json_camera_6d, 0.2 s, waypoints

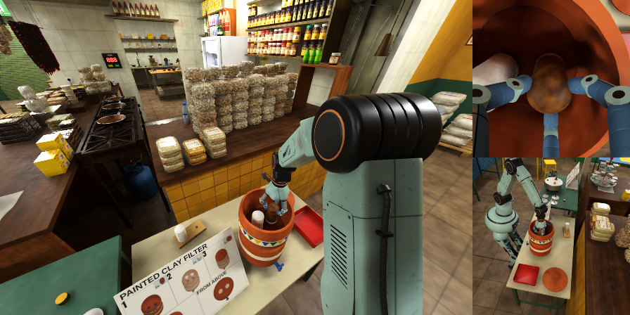R 168 220 701, 0 82 57, 100 1 -1, 44, tips 0 -32 146, 24 15 146, -25 14 146. Base. Camera 889, 0 -82 -58
{"arm": {"position": [0.168, 0.220, 0.701], "rotation": [0.009, -0.575, 0.818, 1.000, 0.005, -0.007], "gripper": 0.044, "thumb": [0.000, -0.032, 0.146], "index": [0.024, 0.015, 0.146], "middle": [-0.025, 0.014, 0.146]}, "base": [0.000, 0.000, 0.000]}

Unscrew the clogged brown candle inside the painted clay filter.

{"arm": {"position": [0.168, 0.220, 0.702], "rotation": [-0.443, -0.515, 0.734, 0.897, -0.255, 0.362], "gripper": 0.029, "thumb": [0.000, -0.005, 0.135], "index": [-0.004, -0.005, 0.128], "middle": [0.006, -0.004, 0.127]}, "base": [0.000, 0.000, 0.000]}
